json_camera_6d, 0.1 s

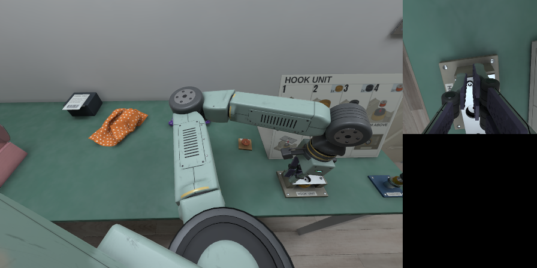R 301 140 512, 0 65 76, 12 -76 64, 7. Base. Head 22 50. Camera 1326, 0 -64 -77
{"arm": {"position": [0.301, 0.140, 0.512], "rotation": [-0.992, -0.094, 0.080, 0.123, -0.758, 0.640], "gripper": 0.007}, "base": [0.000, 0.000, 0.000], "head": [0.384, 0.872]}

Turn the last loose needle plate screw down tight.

{"arm": {"position": [0.301, 0.140, 0.512], "rotation": [-0.992, -0.093, 0.079, 0.122, -0.758, 0.640], "gripper": 0.017}, "base": [0.000, 0.000, 0.000], "head": [0.383, 0.872]}
